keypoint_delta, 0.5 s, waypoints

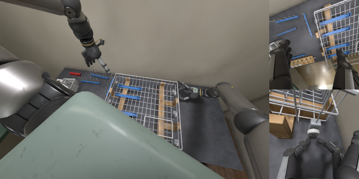R 379 679 382, -70 64 33, 15 -31 94, 17, tips 0 -18 145, 23 102 129, 0 16 146, -23 101 130. L -218 397 410, 0 100 0, 84 0 -54, 126, tips 0 76 145, 23 -74 147, 0 -74 147, -23 -74 147. Base. Camera 734, 0 85 53, 100 0 0

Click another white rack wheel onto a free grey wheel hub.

R500500500501499504500501496t500502501i500500500m500499501r500502499 L500500500500500500500500500 B500500500
